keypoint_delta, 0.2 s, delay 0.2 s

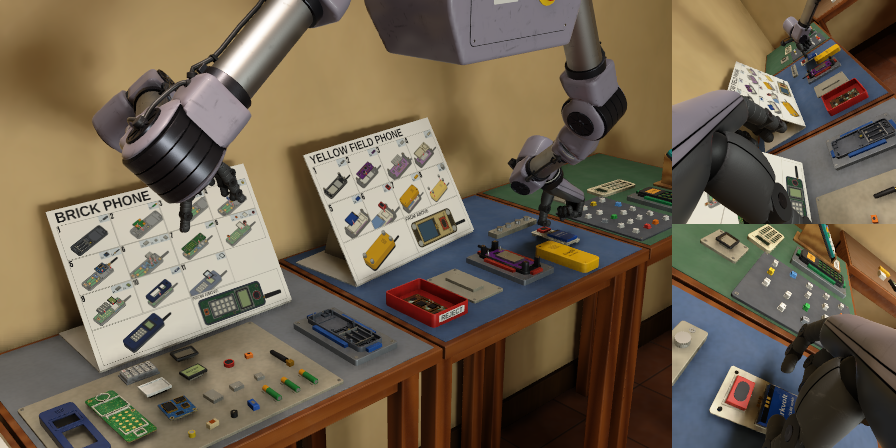R 503 731 1837, -4 100 4, 85 2 52, 26, tips 15 18 109, 23 75 110, 5 44 74, -11 40 66, -27 38 59. L -223 474 1300, 14 99 11, -64 17 -75, 96, tips 15 12 123, 26 -105 124, 5 -106 125, -16 -106 122, -40 -102 103. Base. Camera 767, -1 36 93, 100 3 0

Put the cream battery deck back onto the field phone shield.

R498503499502500500502500500t500499500i500500500m500500500r500500500l500500500 L500500500t500500500m500500500
